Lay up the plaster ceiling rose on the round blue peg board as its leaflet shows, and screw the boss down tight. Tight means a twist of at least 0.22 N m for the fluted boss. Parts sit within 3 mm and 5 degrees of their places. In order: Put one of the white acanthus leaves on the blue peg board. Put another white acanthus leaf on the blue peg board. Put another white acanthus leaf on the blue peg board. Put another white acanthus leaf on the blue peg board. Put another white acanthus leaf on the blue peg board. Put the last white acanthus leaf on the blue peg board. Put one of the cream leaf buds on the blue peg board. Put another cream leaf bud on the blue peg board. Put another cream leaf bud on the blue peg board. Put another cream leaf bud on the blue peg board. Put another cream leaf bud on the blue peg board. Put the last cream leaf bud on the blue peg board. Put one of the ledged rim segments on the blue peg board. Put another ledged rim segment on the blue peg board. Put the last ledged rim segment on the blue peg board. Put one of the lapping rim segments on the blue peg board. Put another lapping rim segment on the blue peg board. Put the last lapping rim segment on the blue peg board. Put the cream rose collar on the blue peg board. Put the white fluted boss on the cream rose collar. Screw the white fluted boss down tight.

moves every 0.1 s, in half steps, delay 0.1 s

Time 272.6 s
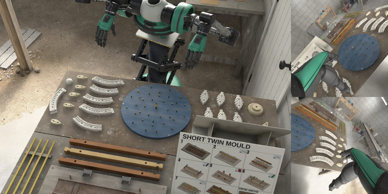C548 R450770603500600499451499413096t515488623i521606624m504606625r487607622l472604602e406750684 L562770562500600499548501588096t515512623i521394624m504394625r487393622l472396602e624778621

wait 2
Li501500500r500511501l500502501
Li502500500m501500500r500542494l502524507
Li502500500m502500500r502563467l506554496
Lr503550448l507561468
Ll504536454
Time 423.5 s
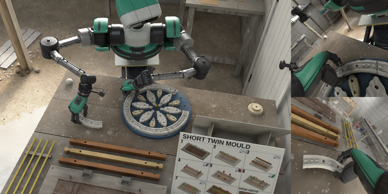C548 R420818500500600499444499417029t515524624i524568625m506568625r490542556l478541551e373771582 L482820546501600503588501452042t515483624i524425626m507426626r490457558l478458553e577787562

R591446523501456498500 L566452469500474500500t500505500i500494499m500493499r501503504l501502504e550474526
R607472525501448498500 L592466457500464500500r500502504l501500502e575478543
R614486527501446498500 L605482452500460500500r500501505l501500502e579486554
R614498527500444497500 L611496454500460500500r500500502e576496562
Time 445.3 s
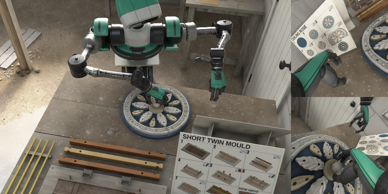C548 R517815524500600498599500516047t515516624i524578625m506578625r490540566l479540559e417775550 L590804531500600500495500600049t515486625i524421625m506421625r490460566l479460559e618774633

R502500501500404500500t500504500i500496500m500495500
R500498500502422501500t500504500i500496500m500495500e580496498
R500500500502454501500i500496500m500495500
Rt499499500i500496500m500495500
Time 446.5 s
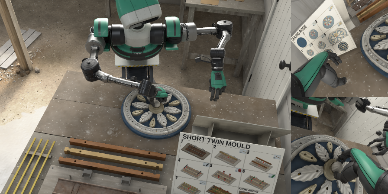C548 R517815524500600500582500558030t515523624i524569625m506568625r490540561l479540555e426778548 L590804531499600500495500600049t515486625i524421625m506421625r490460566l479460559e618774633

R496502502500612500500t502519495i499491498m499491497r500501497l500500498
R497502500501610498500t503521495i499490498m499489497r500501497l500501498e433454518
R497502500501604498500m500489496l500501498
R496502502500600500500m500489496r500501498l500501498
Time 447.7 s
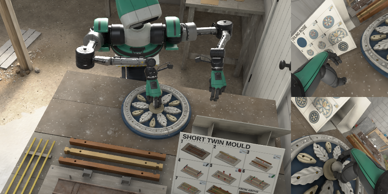C548 R517815525502600500507500400030t516524624i524569625m506568625r490543556l478541551e428760550 L590804531500600500495500600049t515486625i524421625m506421625r490460566l479460559e618774633

R502502501498614503500e607494512
R502500501499614502500e600506515
R503500500499614502500
R503500500502610501500t501516497i499493499m500493498e586506524
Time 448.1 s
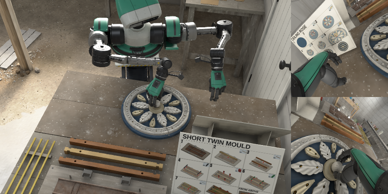C548 R517815525502600499435501424030t516524624i523569625m506568625r490543556l478541551e449758552 L590804531500600500495500600049t515486625i524421625m506421625r490460566l479460559e618774633

R500500500502598501500t501505499i500498499m500497499e574484531
R501500498499582502500t501500500i500501500m500501500e562474534
R501500498499550502500t501499500i500501500
Rt501499500i500502500m500502500
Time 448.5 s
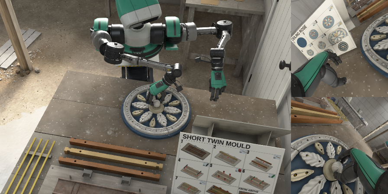C548 R517815525501600499402501482032t515522624i524570625m506569625r490543556l478541551e464757557 L590804531500600500495500600049t515486625i524421625m506421625r490460566l479460559e618774633

R500500500t501498500i500502500m500501500
Rt501495500i500506500m500507500r500499501l500499501
Rt500494500i500506500m500508500r500499502l501498503
Rm500506500r500498506l501498505
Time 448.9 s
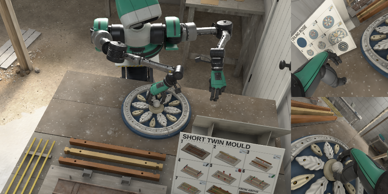C548 R518815525501600499400501491038t516520624i524573625m506572625r490543556l478541551e466757558 L590804531500600500495500600049t515486625i524421625m506421625r490460566l479460559e618774633

Rr500499504
R499500502500488500500r500499507
R499500502500466500500l500500502e478500489
R499498502500436500500r500499503e456506479
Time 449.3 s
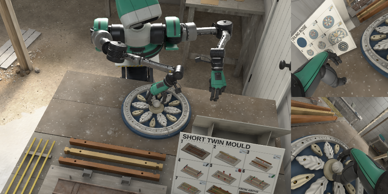C548 R518815525501600499401500488048t515515624i524578625m506578625r490541562l479539556e465757558 L590804531500600500495500600049t515486625i524421625m506421625r490460566l479460559e618774633

R500498500501412498500r500500501l500500502e435512471
R500498500500396500500r500500501
R499500502500390500500l500500502
R499498502498390499500
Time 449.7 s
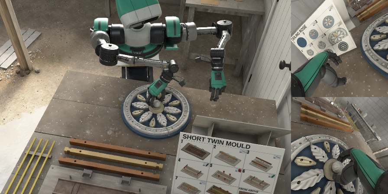C548 R518815525501600500422501438048t515515624i524578625m506578625r490540566l478539558e454758553 L590804531499600500495500600049t515486625i524421625m506421625r490460566l479460559e618774633

R499498502500390500500e405482492
R499498502500390500500
R498498499500390500500
R497502500501390498500e398516501
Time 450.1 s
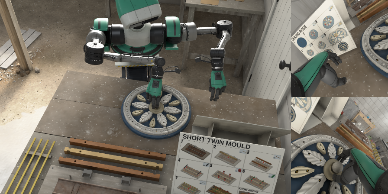C548 R518814525500600499488499401048t515515624i524578625m506578625r490540566l478539559e436754552 L590804531499600500495500600049t515486625i524421625m506421625r490460566l479460559e618774633

R498500499501390498500
R500498500501392498500
R500498500501396498500e438538505
R500498497501400498500
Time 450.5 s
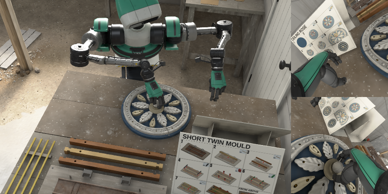C548 R518815525500600499560499420048t515515624i524578625m506578625r490540566l478539559e417759552 L590804531499600500495500600049t515486625i524421625m506421625r490460566l479460559e618774633

R500500497501402498500
R500500497501402498500
R500500497501400498500
R501500498503396500500t500502500i500498500m500498500e546550484
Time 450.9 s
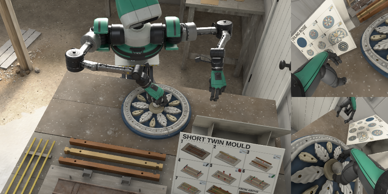C548 R517814525500600498597500477048t515515624i524578625m506578625r490540566l478539559e412768552 L590804531500600500495500600049t515486625i524421625m506421625r490460566l479460559e618774633

R501500498503394500500t500505500i500496500m500495500
R503500500500392500500
R502500501500402500500t500504500i500496500m500495500e590514491
R502500501502418501500t500504500i500496500m500495500
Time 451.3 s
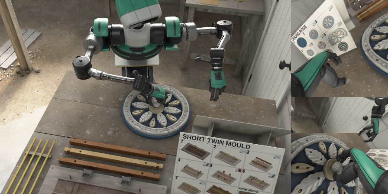C548 R517815524501600498588500547041t515519624i524574625m506574625r490540566l478539559e424777549 L590804531500600500495500600049t515486625i524421625m506421625r490460566l479460559e618774633

R500498500502448501500m500495500
Rt499503500i500497500m500495500
R500500500t499499500i500497500m500495500
Ri500497500m501500500
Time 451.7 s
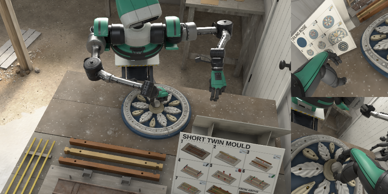C548 R517815525501600500563500578034t516521624i524571625m506569625r490540566l478539559e436777548 L590804531500600500495500600049t515486625i524421625m506421625r490460566l479460559e618774633

Rt500504499i499500500m500498499
R498500499500508500500t501513498i499497500m500494498r500500498l501500498
R497502498500528500500t501521495i499492498m500490496r500500497
R496502499500554500500t501521495i499490498m500490496l501501497e441498500
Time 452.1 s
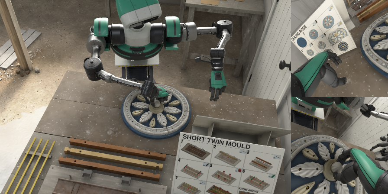C548 R518815525501600500564500577032t515522624i523570625m506568625r490540566l478539559e435777548 L590804531500600500495500600049t515486625i524421625m506421625r490460566l479460559e618774633

R496502499500584500500t501520495i499489497m499488496r500500497
R496502499500604500500t502520495r500500497l501500498e406478512
R496502499500612500500l500500498
R497502500501610498500r500500497l500500498
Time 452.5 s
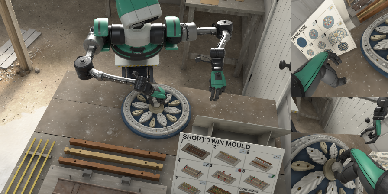C548 R517815524500600499594500535030t515524624i524569625m506568625r491540562l479540556e421776549 L590804531499600500495500600049t515486625i524421625m506421625r490460566l479460559e618774633

R497502500501606498500e458440517
R497502500501602498500r499500497l500501498
R496504502500598500500e501450508
R496504502502598501500e520474499
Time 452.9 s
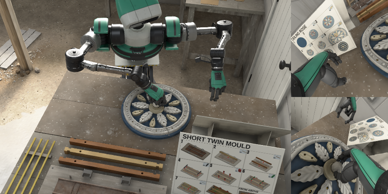C548 R517815524501600500593499463030t515524624i524569625m506568625r490540559l479540553e412765553 L590804531499600500495500600049t515486625i524421625m506421625r490460566l479460559e618774633

R498504503502602501500r500501498l500501498
R499504502499610502500
R499504502499612502500
R499504502500614503500m500488496r500502499e595478494
